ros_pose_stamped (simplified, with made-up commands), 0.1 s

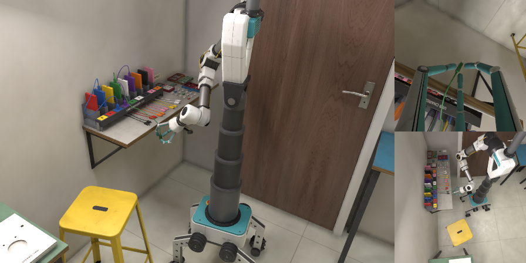R 401 -76 753, 65 -21 -73, 29 96 -2, 24, tips 0 -18 200, 16 9 200, -16 9 199. Base. Camera -278 1327 1737, 27 -81 -52, -94 -34 4
pose: {position: {x: 0.4009, y: -0.0764, z: 0.7529}, orientation: {x: 0.134, y: 0.920, z: -0.064, w: 0.362}}
gripper: {position: 0.0238}
thumb: {thumb_x: 0.0000, thumb_y: -0.0179, thumb_z: 0.1997}
index: {index_x: 0.0162, index_y: 0.0092, index_z: 0.1997}
middle: {middle_x: -0.0159, middle_y: 0.0091, middle_z: 0.1992}
base: {forward: 0.0000, left: 0.0000, turn_left: 0.000}

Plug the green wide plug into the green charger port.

pose: {position: {x: 0.4059, y: -0.0779, z: 0.7466}, orientation: {x: 0.135, y: 0.921, z: -0.063, w: 0.361}}
index: {index_x: 0.0161, index_y: 0.0094, index_z: 0.1990}
middle: {middle_x: -0.0159, middle_y: 0.0092, middle_z: 0.1992}
base: {forward: 0.0000, left: 0.0001, turn_left: 0.000}
